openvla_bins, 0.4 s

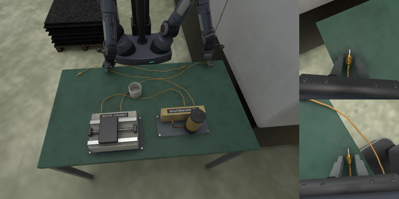R -313 -230 1209, -32 37 87, 37 -80 48, 28. L 461 -280 1242, 31 60 74, -40 79 -47, 28. Base. Camera 1785, 0 -52 -86

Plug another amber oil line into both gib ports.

128 127 129 128 128 128 0 128 128 129 128 128 128 0 128 128 128
